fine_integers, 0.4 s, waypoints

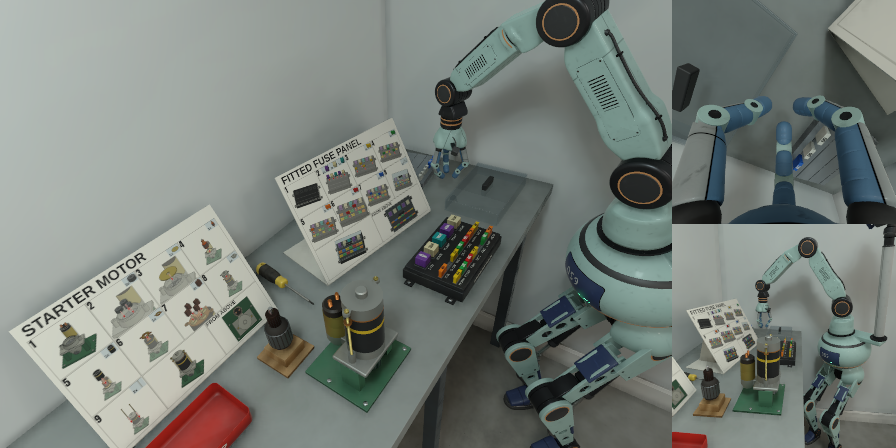R 261 -380 90, 1 2 -100, 75 -66 -1, 25, tips 0 -23 147, 17 10 147, -16 9 146. Base. Camera 687 688 774, -5 -80 -60, -99 14 -10
26087,-37957,9011,-28474,-12968,-216,2453,0,-2275,14681,1651,985,14680,-1628,944,14631,0,0,0

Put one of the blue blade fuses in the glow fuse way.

26245,-54441,7494,-28141,-13752,33,2486,0,-2273,14686,1680,969,14670,-1650,946,14634,10,2,1
